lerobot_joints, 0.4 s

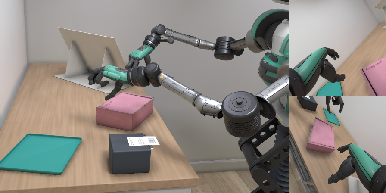R joints 50 54 -33 85 84 -69 -32, 571 -292 988, 5 5 -100, 69 72 7, 96, tips 15 -13 123, 24 106 124, 6 106 126, -10 40 67, -21 39 60. L joints 59 30 -60 89 6 -37 54, 683 44 1020, 60 -19 -77, -73 26 -63, 61, tips 15 -9 124, 23 -85 125, 6 -85 125, -10 -40 66, -22 -40 59. Torso joints 293. Base. Camera 472 1246 1403, 4 -95 -31, -100 -6 5
{"right_j1.pos": 50.3, "right_j2.pos": 53.6, "right_j3.pos": -33.1, "right_j4.pos": 85.3, "right_j5.pos": 83.8, "right_j6.pos": -69.4, "right_j7.pos": -31.7, "right_grip.pos": 100, "right_thumb_x.pos": 14.6, "right_thumb_y.pos": -12.5, "right_thumb_z.pos": 122.6, "right_index_x.pos": 24.2, "right_index_y.pos": 106.0, "right_index_z.pos": 124.2, "right_middle_x.pos": 6.0, "right_middle_y.pos": 106.0, "right_middle_z.pos": 125.6, "right_ring_x.pos": -10.2, "right_ring_y.pos": 40.1, "right_ring_z.pos": 66.6, "right_little_x.pos": -21.0, "right_little_y.pos": 39.3, "right_little_z.pos": 60.0, "left_j1.pos": 58.7, "left_j2.pos": 30.4, "left_j3.pos": -59.5, "left_j4.pos": 89.0, "left_j5.pos": 6.0, "left_j6.pos": -37.0, "left_j7.pos": 53.6, "left_grip.pos": 64, "left_thumb_x.pos": 15.4, "left_thumb_y.pos": -8.7, "left_thumb_z.pos": 124.3, "left_index_x.pos": 23.4, "left_index_y.pos": -84.8, "left_index_z.pos": 125.0, "left_middle_x.pos": 6.0, "left_middle_y.pos": -85.1, "left_middle_z.pos": 125.0, "left_ring_x.pos": -10.0, "left_ring_y.pos": -39.9, "left_ring_z.pos": 66.3, "left_little_x.pos": -21.7, "left_little_y.pos": -39.5, "left_little_z.pos": 59.5, "t1.pos": 293.1, "forward.pos": 0.0, "left.pos": 0.0, "turn_left.pos": 0.0}

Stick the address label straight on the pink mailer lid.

{"right_j1.pos": 50.3, "right_j2.pos": 53.6, "right_j3.pos": -33.1, "right_j4.pos": 85.3, "right_j5.pos": 83.8, "right_j6.pos": -69.4, "right_j7.pos": -31.8, "right_grip.pos": 100, "right_thumb_x.pos": 14.7, "right_thumb_y.pos": -12.6, "right_thumb_z.pos": 122.6, "right_index_x.pos": 24.5, "right_index_y.pos": 105.4, "right_index_z.pos": 124.2, "right_middle_x.pos": 6.0, "right_middle_y.pos": 105.9, "right_middle_z.pos": 125.6, "right_ring_x.pos": -10.3, "right_ring_y.pos": 40.8, "right_ring_z.pos": 66.1, "right_little_x.pos": -21.0, "right_little_y.pos": 39.1, "right_little_z.pos": 59.1, "left_j1.pos": 58.7, "left_j2.pos": 30.4, "left_j3.pos": -59.5, "left_j4.pos": 89.0, "left_j5.pos": 6.0, "left_j6.pos": -37.0, "left_j7.pos": 53.6, "left_grip.pos": 69, "left_thumb_x.pos": 15.4, "left_thumb_y.pos": 8.1, "left_thumb_z.pos": 123.9, "left_index_x.pos": 17.8, "left_index_y.pos": -102.6, "left_index_z.pos": 124.6, "left_middle_x.pos": 5.3, "left_middle_y.pos": -48.5, "left_middle_z.pos": 93.5, "left_ring_x.pos": -10.0, "left_ring_y.pos": -40.0, "left_ring_z.pos": 66.4, "left_little_x.pos": -21.2, "left_little_y.pos": -39.6, "left_little_z.pos": 58.6, "t1.pos": 293.2, "forward.pos": -0.1, "left.pos": 0.2, "turn_left.pos": 0.0}
